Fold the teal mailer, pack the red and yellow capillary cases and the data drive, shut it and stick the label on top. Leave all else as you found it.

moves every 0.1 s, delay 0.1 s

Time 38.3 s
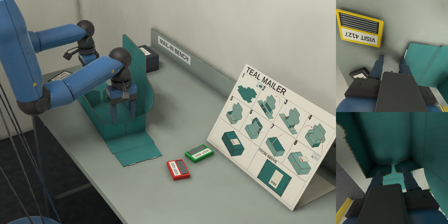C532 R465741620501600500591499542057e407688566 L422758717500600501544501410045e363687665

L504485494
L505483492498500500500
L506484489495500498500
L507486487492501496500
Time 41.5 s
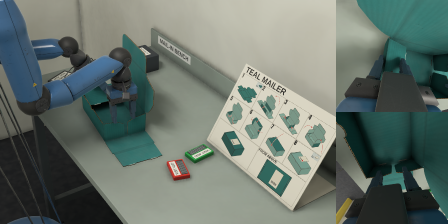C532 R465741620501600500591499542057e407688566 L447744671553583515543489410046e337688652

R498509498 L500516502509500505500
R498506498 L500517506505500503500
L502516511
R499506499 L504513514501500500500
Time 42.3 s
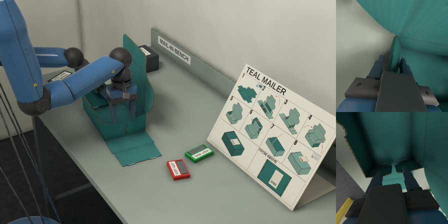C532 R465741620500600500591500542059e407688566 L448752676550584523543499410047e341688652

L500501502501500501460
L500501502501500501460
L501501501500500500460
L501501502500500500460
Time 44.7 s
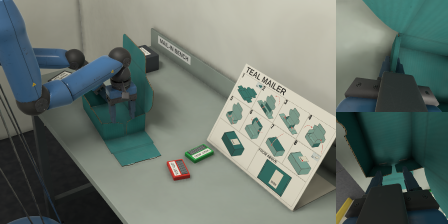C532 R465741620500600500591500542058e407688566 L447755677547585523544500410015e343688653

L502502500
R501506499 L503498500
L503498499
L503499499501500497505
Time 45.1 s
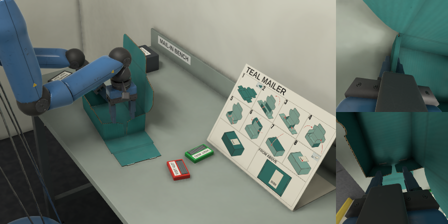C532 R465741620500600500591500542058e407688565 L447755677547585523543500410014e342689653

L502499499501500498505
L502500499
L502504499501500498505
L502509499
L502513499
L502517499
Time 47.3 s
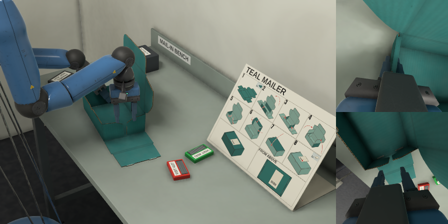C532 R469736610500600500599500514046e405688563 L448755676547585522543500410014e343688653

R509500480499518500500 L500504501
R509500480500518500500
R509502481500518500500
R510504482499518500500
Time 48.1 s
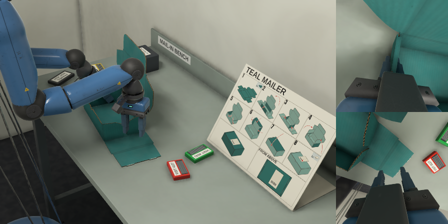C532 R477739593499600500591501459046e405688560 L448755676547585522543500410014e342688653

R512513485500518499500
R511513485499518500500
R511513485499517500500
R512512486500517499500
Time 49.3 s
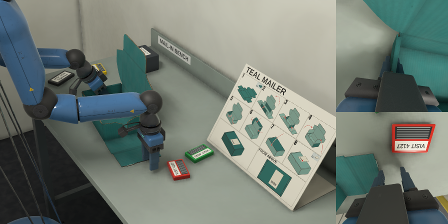C532 R490756576499600500544500410046e413687560 L448755676547585522543500410014e342688653

R500506501
hold
hold
R496501502500502500500
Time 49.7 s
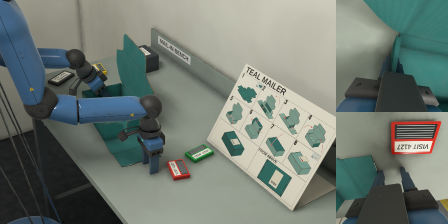C532 R490759576500600500543500410046e413687560 L448755676547585522543500410014e343688653

R492501504500503500500
R492501506
R496501506
R498500504
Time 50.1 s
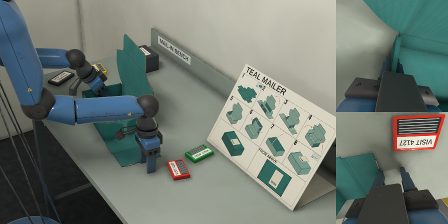C532 R488759578500600500541500409045e411688560 L448755676547585522543500410014e343688653

R499499504 L501504500
R499497504
R499494504
R498491504
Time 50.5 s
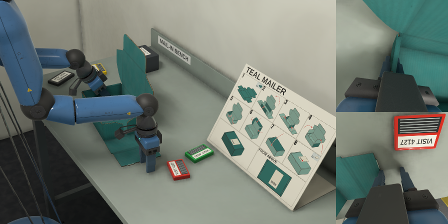C532 R487759578500600499541499409044e410688560 L447755677547585522543500410014e342688653

R498488505
R497485507
R496484509
R495484511504500502500
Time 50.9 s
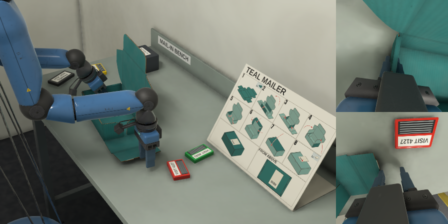C532 R487753579500600499541499409044e410688560 L447755677547585522543500410014e342688653

R494485514508500504500
R493489517512500506500
R492494519515500507500
R491498521516500507500
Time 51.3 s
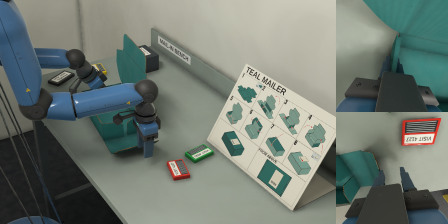C532 R485746583496600509541510409044e410688560 L447755677547585522543500410014e343688653

R491501521515500507500
R493506519513500506500
R494511516511500505500
R495515513508500504500
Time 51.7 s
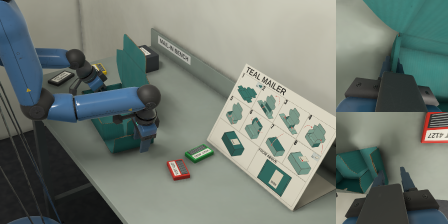C532 R481747592485594532538535415046e411688560 L447755677547585523543500410014e342688653

R496516510506501502500
R496505510507502499500
R495491511508503496500
R494483515510505494500
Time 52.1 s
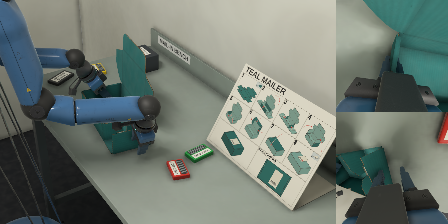C532 R479751596484590541536544418046e410688559 L447755677547585522543500410014e342688653

R492482521511507493500
R491483526510507491500
R490486529507508489500
R490490530504508487500
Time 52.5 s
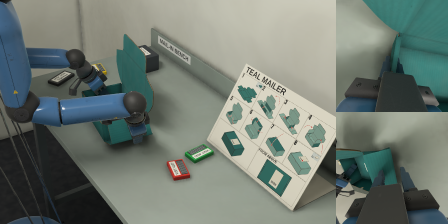C532 R476744605498584555535552422046e399689557 L447755677547585522543500410014e343688653

R490494530501508485500
R490498530496506485500
R491501528492505485500
R493502524490503485500
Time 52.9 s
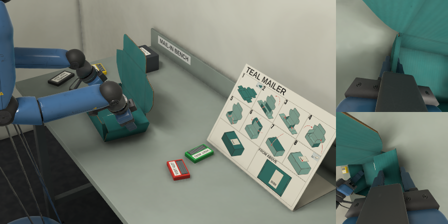C532 R471740618523581554536544418047e386688552 L447755677547585523543500410014e343688653

R495502519489502487500
R498505512488501489500
R500508506487501491500
R501512502487500493500
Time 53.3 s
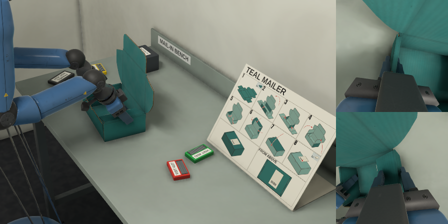C532 R468742626543583537540519410047e389688547 L447755677547585523543500410014e343688653

R501516501488500495500
R502518499491500497500
R503519496494500498500
R509519494497500500497
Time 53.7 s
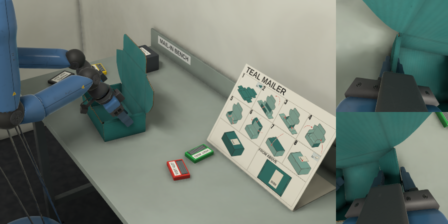C532 R468746626549584524541502409047e392688549 L447755677547585523543500410014e343688653

R514515494
R511508496500500500500
hold
R502501498
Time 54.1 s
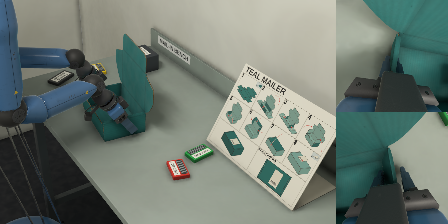C532 R472752625549584522541500409045e393688551 L448755676547585522543500410014e343688653

hold
hold
hold
R501501499500500500460
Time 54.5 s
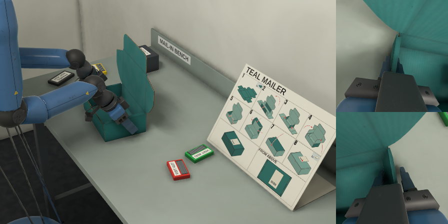C532 R472752624549584523541500409045e393688551 L448755676547585522543500410014e343688653

R501501499500500500460
R501501498499500500460
R502500498499500500460
R502500498
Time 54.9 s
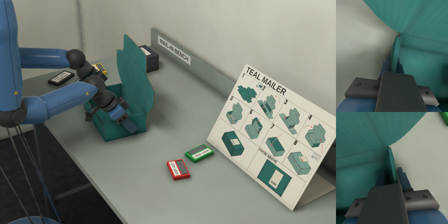C532 R472752625549584523541501409029e393688551 L448755676548585522543499410014e343688653

hold
R500500502499501499500
hold
hold
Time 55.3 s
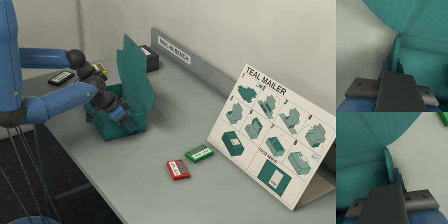C532 R473752623549584523541500409015e393688551 L448755676547585523543500410014e343688653

hold
hold
R499503502500501500506
R499507501
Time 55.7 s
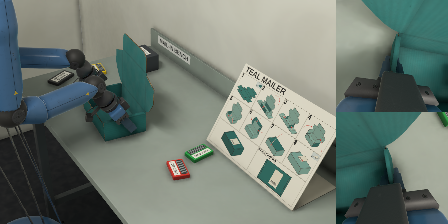C532 R473752623549584522541500409014e393688551 L448755676547585523543500410014e343688653

R500510501
R500513501
R499516501499501500506
R500518501
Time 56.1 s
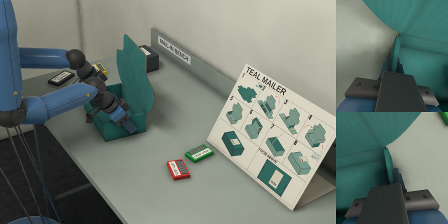C532 R473753624549584523541501409015e393688552 L448755676547585523543500410014e343688653

R500519501
R500519501
R501518501
R501518501
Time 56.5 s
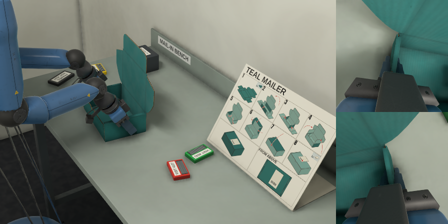C532 R473755623548585522541500409016e394688552 L448755676547585523544500410014e343688653

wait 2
R501516501501500497505
R501511501
R501505501
R501501501
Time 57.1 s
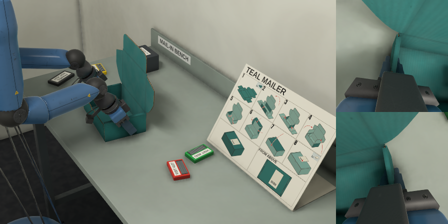C532 R472755623547585522541500409016e393689552 L447755676547585523544500410014e343688653

R501497502
R501497502
R501498502501500497505
R500499502501501498505
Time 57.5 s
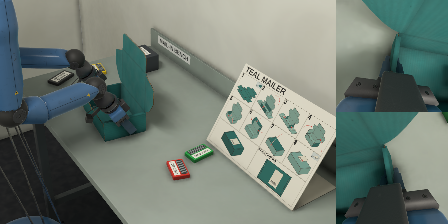C532 R473754623548585522541500409014e393689552 L447755676547585523544500410014e342688653

R501500502
R501504502500500498505
R501509502
R501513502
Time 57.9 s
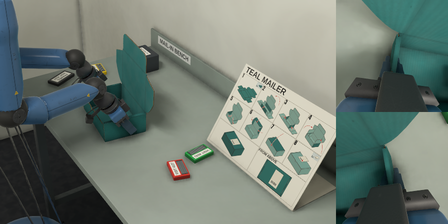C532 R473754623548585522541500409013e393688552 L448755676547585523543500410014e343688653

R501516502
R501518502
R501518502
hold
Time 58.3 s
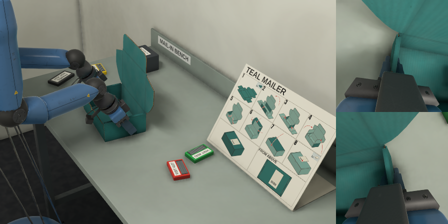C532 R473755623548585522542500409014e393688552 L447755676547585523544500410014e343688653

R501517501
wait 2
R501517502501501498540 L501504500501500497540
R501517502501501498540 L501504501501500497540
R501517501500501498540 L502504501501500498540
R501517501500501498540 L502504501501500498540
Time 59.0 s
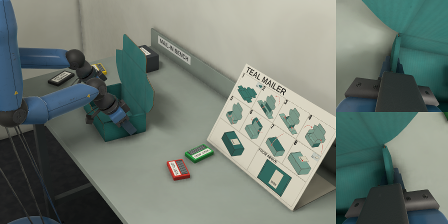C532 R472755623548585522542501409016e394688552 L447755676547585523544500410025e343688653

R502516501501501497540 L501505501501500498540
R502516501501502496540 L501505501501500498534
R503516501500502496528
hold
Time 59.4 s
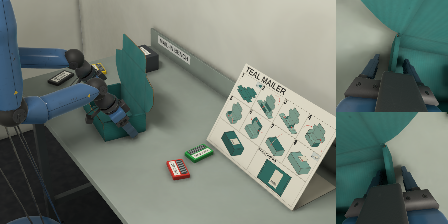C532 R472755624546586523543502410064e394688553 L448755676548584523543500410080e342688653

hold
hold
R503511500 L501502501
R503503500 L501494501
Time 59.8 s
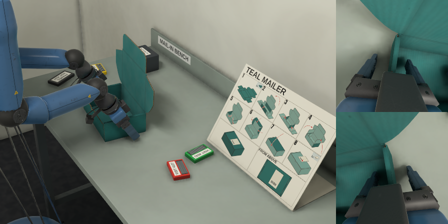C532 R472755624545586523543502410080e394688553 L448754676548584523543500410080e342688653

R503488501 L502480502501500499500
R503468501 L503463502501501499500
R503453498500499497500 L499455505499499499500
R504452492498495499500 L493456511497495500500
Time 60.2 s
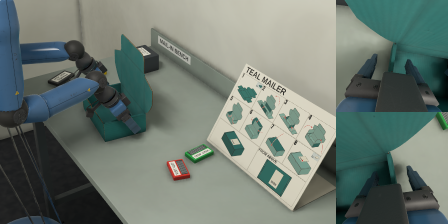C532 R473746624548585522542500409080e393689551 L448743677549584523543500410080e341688652

R509463487496491500500 L487467518496490502500
R514481484495487502500 L483484523495486503500
R517494482494484503500 L483496526494484503500
R518500480493483503500 L486500527494483503500
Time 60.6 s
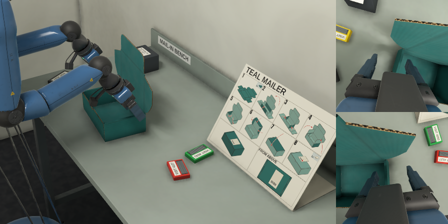C532 R478733617541588525559495419080e392688553 L441731687542588524559494420080e340688651

R517501480493483503500 L489501527494483502500
R517501480493484503500 L491502526494483502500
R516501479492484503500 L493502525493483503500
R516501478492483503500 L495501525493483503500
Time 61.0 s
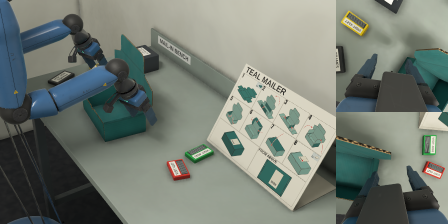C532 R485733609532591525575491435080e396689556 L437732697533591525576490436080e344688651

R517501479493483503500 L495502525494483503500
R517502479493484503500 L496502525494484503500
R517502479493484503500 L496502525494484503500
R516501479493483503500 L495502525494483503500
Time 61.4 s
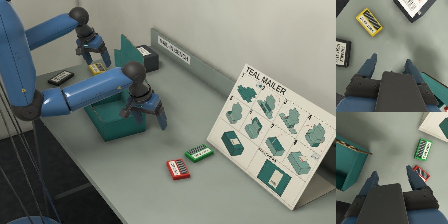C532 R492734599522595522590489457080e404688559 L435733708523595523590488458080e352689655

R516500479493483503500 L495502524494483503500
R517500478492484503500 L495501524494484502500
R517501478492484503500 L495501525494484502500
R517501478493483503500 L495501525494483503500
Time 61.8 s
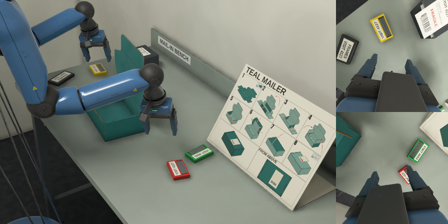C532 R501734589511598515599491486080e417686562 L433733721513598517599489487080e362687663

R517500478493483503500 L496501524494483503500
R517500478493484503500 L496501524494484503500
R516500479493484503500 L495501524493484503500
R516500479493484503500 L495501524493483502500
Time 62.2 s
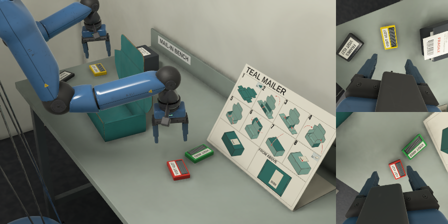C532 R507734580504600508599495509080e425684562 L431734730506599511599493510080e368685669

R513500482494487502500 L496501523494484502500
R509500487496491501500 L496501523494484503500
R505500493498495501500 L497500519495487502500
L498500513497491501500
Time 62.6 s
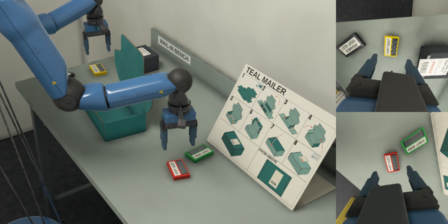C532 R512734573500600501596500527080e433681562 L430734740501600502594499535080e374681680

L498500507499495501500
hold
L499500500500500500500
hold
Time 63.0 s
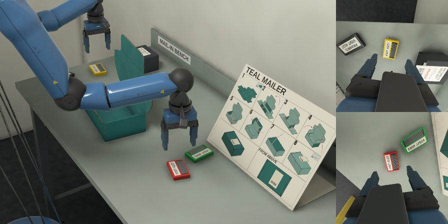C532 R512734573500600500596500527080e434681562 L429734743500600500591500541080e376679683

hold
hold
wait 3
R500507499
R500516499
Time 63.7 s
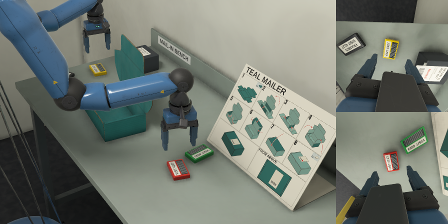C532 R512734573500600500596500527080e434681562 L429735743500600500591500540080e376679683

R499528498
R499538497
R499539498
R500534499
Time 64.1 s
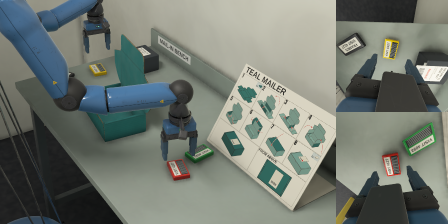C532 R512746572499600500596501527080e434681562 L429735743500600500591500540080e376679683

R500525499
R500516499
R500508500
hold
